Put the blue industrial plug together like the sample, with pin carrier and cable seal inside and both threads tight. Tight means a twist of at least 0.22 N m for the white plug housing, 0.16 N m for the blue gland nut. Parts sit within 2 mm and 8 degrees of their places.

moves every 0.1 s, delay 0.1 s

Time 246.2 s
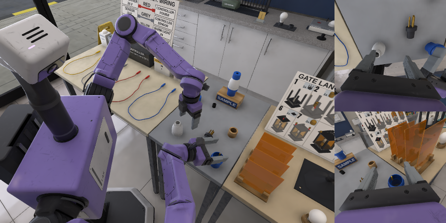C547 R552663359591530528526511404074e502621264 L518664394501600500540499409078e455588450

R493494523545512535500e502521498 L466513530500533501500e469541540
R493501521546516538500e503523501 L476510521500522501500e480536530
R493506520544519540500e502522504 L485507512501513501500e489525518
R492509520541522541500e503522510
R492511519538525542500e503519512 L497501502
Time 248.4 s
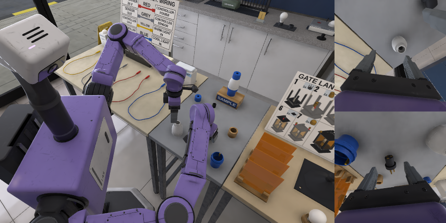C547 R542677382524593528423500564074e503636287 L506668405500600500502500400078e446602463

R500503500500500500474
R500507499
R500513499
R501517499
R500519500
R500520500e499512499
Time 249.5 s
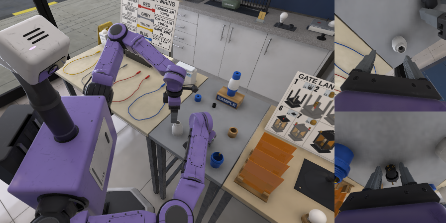C547 R542689382524593528423500564048e503641287 L506668405500600500502500400078e446602463

hold
hold
R499500500500500500473
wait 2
R500500499
hold
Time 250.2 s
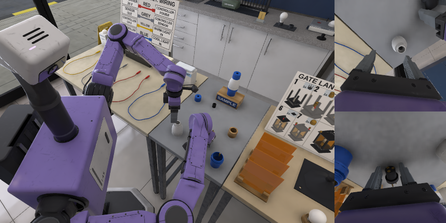C547 R542689382524593528423500564048e503642287 L506668405500600500502500400078e446602463

hold
hold
R500500500
R500499500500500500490
R500493500
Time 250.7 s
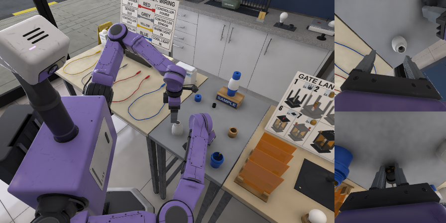C547 R542689382524593528423500564027e503642287 L506668405500600500502500400078e446602463

R500484500500498499500
R501472500499488491500e502490495
R502463500498476482500e502492486
R504460498495464471500e503492481
R506462495491458464500e503492477
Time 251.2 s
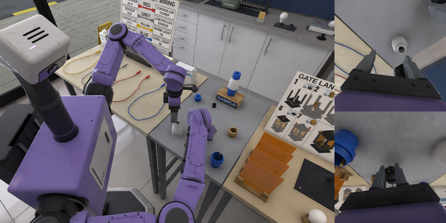C547 R543680382531590532414512550027e503639285 L506668405500600500502500400078e446602463

R506466492485456459500e502489476
R507468489480458457500e501489475 Le500499500
R507471485475461456500e501485476
R507474481471464455500e499483475
R507477478467468455500e498479478
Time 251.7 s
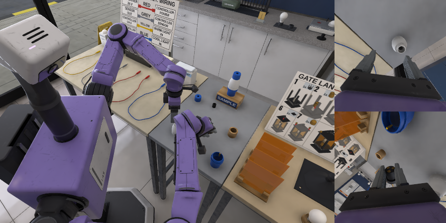C547 R546664377562568539435572477027e504633272 L506668405500600500502500400078e446602463

R507480476463472456500e497478479
R507484473459476457500e497478483
R507487472456480459500e496475488
R507491471453484460500e496475493
R507494471451488462500e496476498
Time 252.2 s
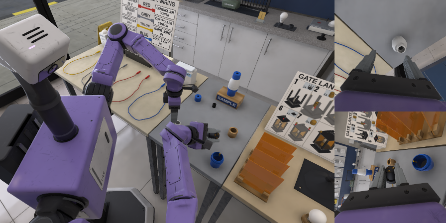C547 R549658367583545533496564424027e503625266 L506668405500600500502500400078e446601463

R506496472453492467500e496478502
R505498476458495473500e497482504
R503499482470498481500e498488504
R502500488482500489500e499493503
R501500494492500495500
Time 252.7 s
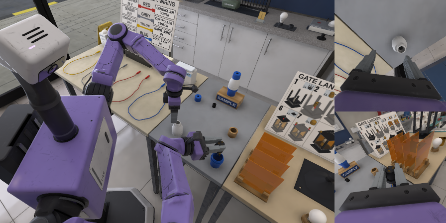C547 R551657356595522521521502402027e501615266 L506668405500600500502500400078e446602463

hold
hold
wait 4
R500502500500501499500
R500504500501501498500
R500509500
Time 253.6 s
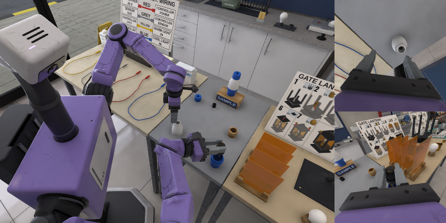C547 R551657355596521520521499402027e501615266 L506668405500600500502500400078e446602463

R501513499
R501517499
R500518499
R500517500
R499514500
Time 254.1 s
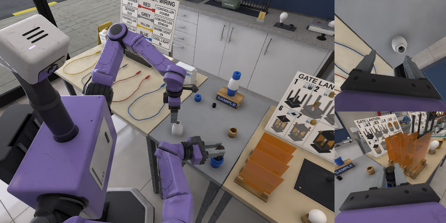C547 R552663355596519520520500402027e502619268 L506668405500600500502500400078e446602463

R500509500e501507501
R499506500e501507499
Re501506498
hold
hold
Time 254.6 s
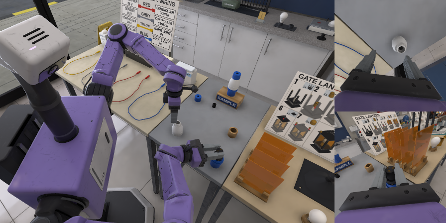C547 R551667355596519520520500402027e503621268 L506668405500600500502500400078e446602463

hold
hold
R500500500501500499500
R501500500
R501502500
R500503500
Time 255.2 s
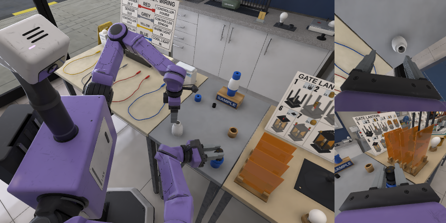C547 R552667355596518520520500402027e503622268 L506668405500600500502500400078e446602463

R500504500
R500503500
R500502500
hold
hold
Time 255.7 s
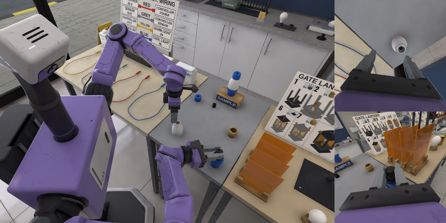C547 R552668355596518520520500402027e503622269 L506668405500600500502500400078e446602463

hold
R500501500
R500504500
R500507500
R500509499
R500508499
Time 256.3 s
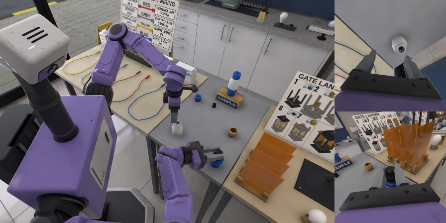C547 R552670355596518520520500402027e503623269 L506668405500600500502500400078e446602463

R500508499
R499505500
R499503500
hold
R500501500
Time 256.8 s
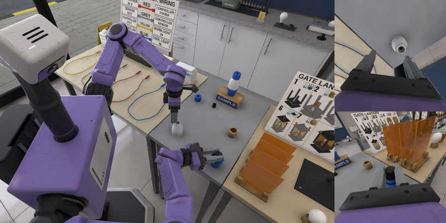C547 R552672355596518520520500402027e504624270 L506668405500600500502500400078e446602463

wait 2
R500500500500500500540 L503501496
R500500500500500500540 L507502490e512498495
R500500500500500500540 L512505483e522497491
R500501500500500500512 L514510479
R501505500500499501500 L511519483
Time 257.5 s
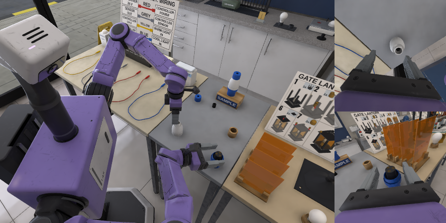C547 R552673355596518520520500402074e504624270 L508669401499600500502500400078e452600460

R501511500499498502500 L506527489
R502518500499497504500 L502532496
R502524501499496505500 L500533499
R503526501499496505500e501507499 L500531500
R503523501499496504500 L500527500
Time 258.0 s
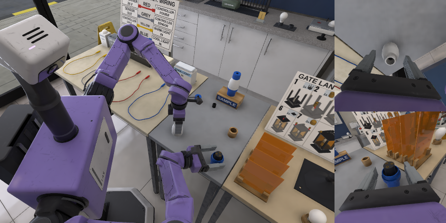C547 R552678355595522523523500403074e504625270 L511680398499600500502500400078e458601458

R502517500500497503500 L500518500500500499500
R501510500500498502500 L499511500
L499505500
hold
hold
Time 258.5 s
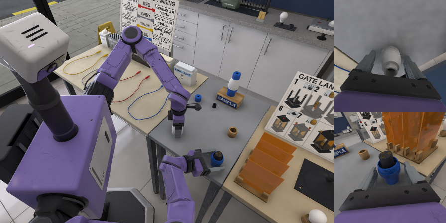C547 R553685356593526526527501404074e504627270 L511688398500600500502500400078e460603458

hold
R500500499500500500460 L500499500500500500469
R500500500500500500460 L500499500
R500500500500500500460
R500500500500500500490
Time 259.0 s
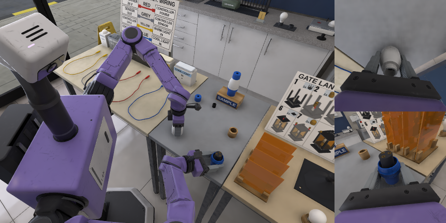C547 R553685356593526526527500404053e504626270 L510688398500600500502500400053e460603458

R500500500500500500490 L500499500
R500500500500500500490 L500492500500499500500
L501481498500496500490
L506465494500486500500
L512454487500473500500
L521451477500460500500
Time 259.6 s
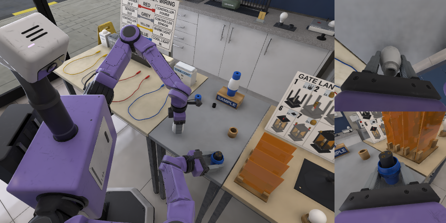C547 R553685356593526526527500404053e504626270 L512678396500600500516500401053e459600457

L529456467500452500500
L537466459500448500500
R500500499 L541476454500446500500
L544486452500446500500
L545492451500445500500
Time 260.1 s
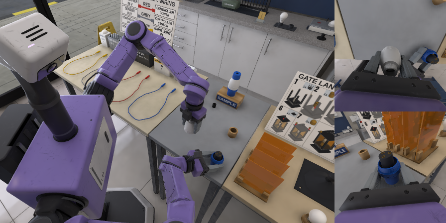C547 R553685356593526526527500404053e504626270 L526664381500600501575501434053e469592444

L546498450499446499500
L545502451499447499500
L541505455499452498500
L536506462500459499500
L526506473500472499500
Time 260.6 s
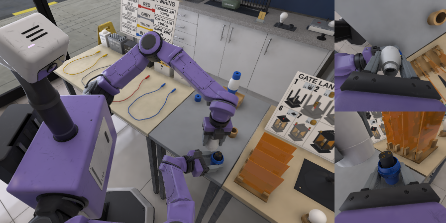C547 R553685356593526526527500404053e504626270 L546664359499600500599501512053e488593417

L516504484500484499500
L507503493
hold
hold
hold
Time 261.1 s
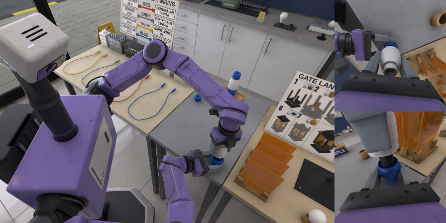C547 R553685356593526526527500404053e504626270 L550665355500600500597500526053e490594411

L501502501
L501504501
L501508500
L501511500
L500514500
L500515500
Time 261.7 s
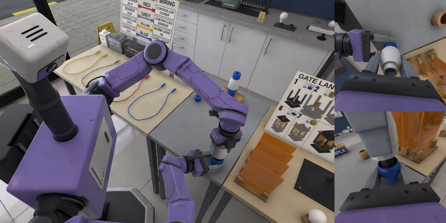C547 R553685356593526526527500404053e504626270 L550667355500600500597500526053e491596411

L500513500
L500510500
L500507500
L500506500
L500504500
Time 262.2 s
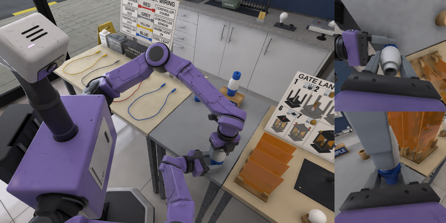C547 R553685356593526526527500404053e504626270 L550673355500600500597500526053e492598412

hold
L500502501
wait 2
L500502501500511500500
L500502501500524500500
L500502501500541500500
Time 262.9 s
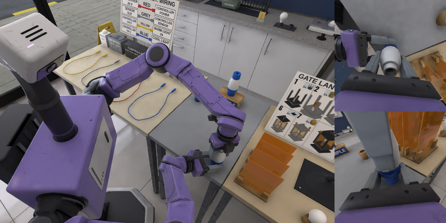C547 R553685356593526526527500404053e504626270 L550673355500600500597500523053e492598412

L500502501500554500500
L501502501500563500500
L501502500500566500500
L501502500500566500500
L501502500500566500500
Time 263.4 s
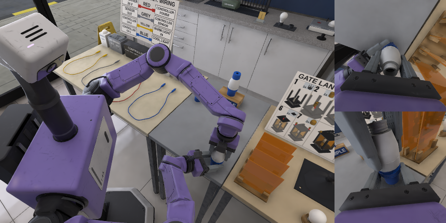C547 R553685356593526526527500404053e504626270 L550674355500600500586500449053e493600413

L501502500500567500500
L501502500500567500500
L501502500500567500500
L501502500500567500500e499502500
L501502500500567500500
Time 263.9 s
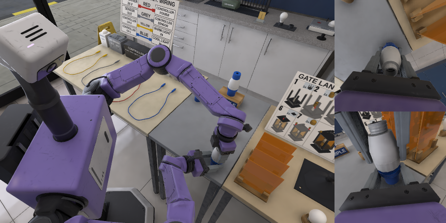C547 R553685356593526526527501404053e504627270 L550674355500600500494500400053e493601414

L501502500500567500500
L501502500500567500500
L501502500499567500500
L501502499499567500500
L501502499499566500500
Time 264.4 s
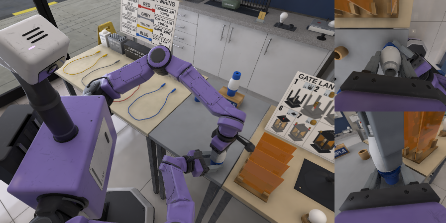C547 R553685356593526526527501404053e504627270 L550674355500600500413500451053e493602414

L501502499500566500500
L500502499500567500500
L500502499499567500500
L500502499499567500500
L500502499500567500500
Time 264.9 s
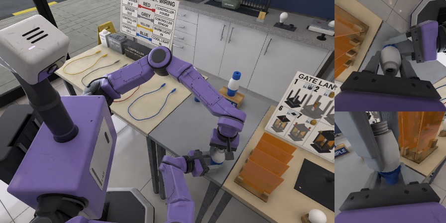C547 R553685356593526526527501404053e504627270 L550674355500600500407500537053e494603415

L500502499500567500500
L500502499500567500500e500499499
L500502499500565500500
L500502500500556500500
L499502500500543500500
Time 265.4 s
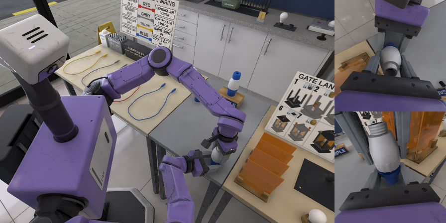C547 R553685356593526526527500404053e504627270 L551674355500600500480500598053e494603415

L499502500500526500500
hold
hold
hold
hold
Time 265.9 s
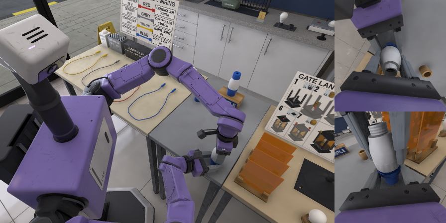C547 R553685356593526526527500404053e504627270 L551674355501600500519500598053e494603415

L500502500500499501515
L500502500500496501511
L500501500500487500500
L500500500500475500500
L500499500500458500500
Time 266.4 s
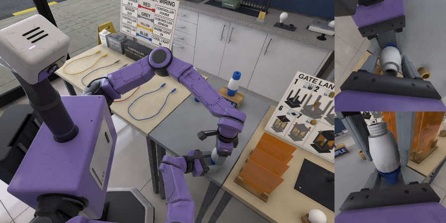C547 R553685356593526526527500404053e504627270 L550675355500600500510500599064e494604415

L500500500500444500500
L499500500500435500500
L499500500500432500500
L500500500500432500500
L500500500500432500500
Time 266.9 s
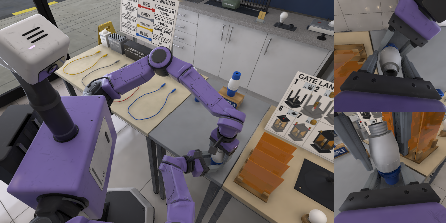C547 R553685356593526526527500404053e504627270 L550675355500600500424500565064e494604415

L500500500500432500500e499496498
L500500500500432500500
L500500500500432500500
L500500500500432500500
L500500500500432500500
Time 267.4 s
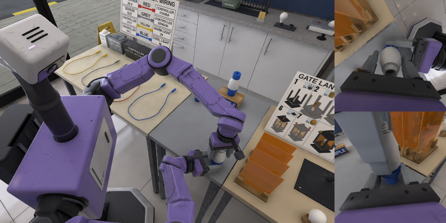C547 R553685356593526526527500404053e504627270 L550675355500600500405500468064e494602414

L499500500501432500500
L499500500501432500500
L499499500500432500500
L500499500500431500500
L500499500500431500500e498496497
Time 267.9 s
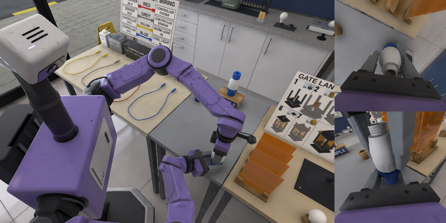C547 R553685356593526526527500404053e504627270 L550675355500600500468500405064e493602414

L500500500500432500500
L500500500501432500500
L500500501501432500500
L500500500500432500500
L500500500500432500500
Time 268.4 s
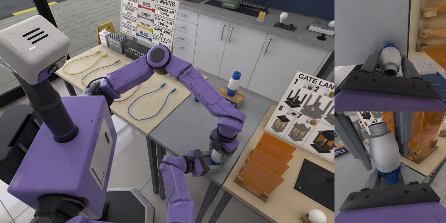C547 R553685356593526526527500404053e504627270 L550674355500600500573500431064e493600413

L500500500500432500500
L500500500500432500500
L500500500500432500500e498494496
L499500500500432500500
L499500500500433500500
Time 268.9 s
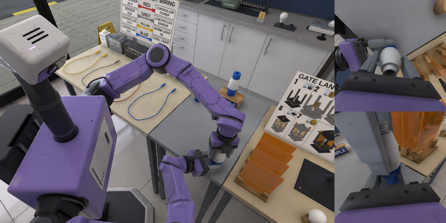C547 R553685356593526526527500404053e504627270 L550675355500600500599500516064e492599412

L500500500500443500500
L500500500500456500500
L500500500500474500500
hold
L500500500
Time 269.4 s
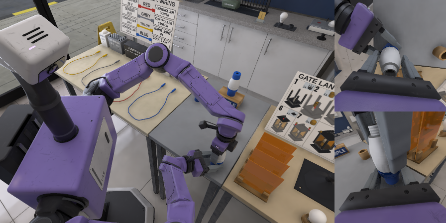C547 R553685356593526526527500404053e504627270 L550675355500600500564500577064e492598411

hold
hold
L500500500500501500483
L500500500500504500500
L500500500500513500500
L500500501500525500500
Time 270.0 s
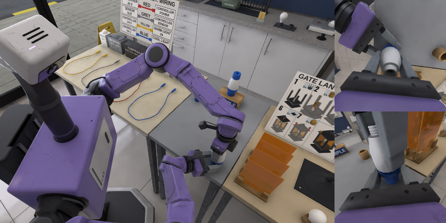C547 R553685356593526526527500404053e504627270 L550675355500600500566500575053e492598411

L500500501500542500500
L500500500500556500500
L500500500500564500490
L500500500500567500500
L500500500500568500500
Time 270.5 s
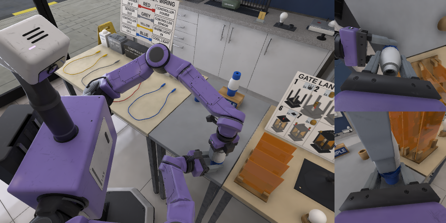C547 R553685356593526526527500404053e504627270 L550675355500600500597500523053e492599412

L500500500500568500500
L499500500500568500500
L499500500500568500500
L499500500500568500500
L500500500500568500500
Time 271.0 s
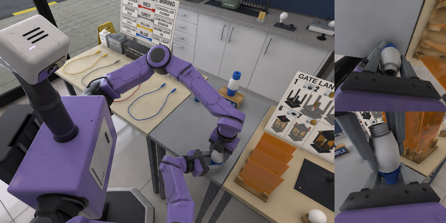C547 R553685356593526526527500404053e504627270 L550675355500600500571500429053e493601414

L500500500500567500500e500500500
L500500500500567500500
L500500500500568500500
L499500501500568500500
L499500501500568500500
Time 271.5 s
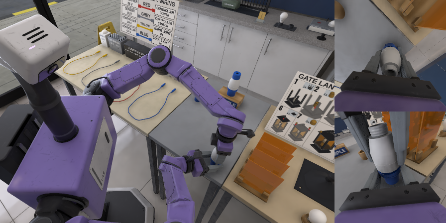C547 R553685356593526526527500404053e504627270 L550675355500600500477500403053e493602414

L499500501500568500500
L500500501500568500500
L500500500500568500500
L500500500500567500500
L500500500500567500500
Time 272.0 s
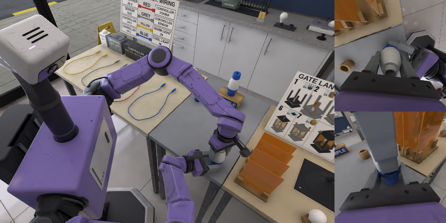C547 R553685356593526526527500404053e504627270 L550675355500600500402500479053e494603415

L500500501500568500500
L500500501500568500500
L500500501500568500500
L500500501500568500500
L500500500500568500500
